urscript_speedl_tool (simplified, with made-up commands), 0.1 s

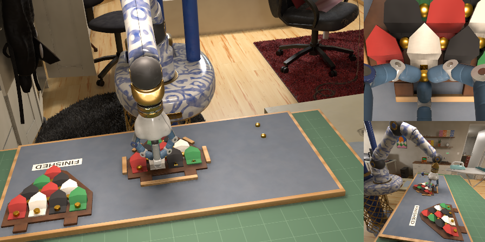R -114 664 998, -1 99 11, 92 5 -38, 9, tips 0 -13 131, 11 7 132, -9 5 131. Base. Camera 707, -4 49 87, 100 8 0

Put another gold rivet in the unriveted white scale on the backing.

speedl(in_tool([-0.015, 0.004, 0.055, -0.01, 0.00, 0.08]), a=5)
rq_move(255)
set_thumb([0.000, 0.000, 0.000])
set_index([0.000, 0.000, 0.000])
set_middle([0.000, 0.000, 0.000])
set_base([0.000, 0.000, 0.00])
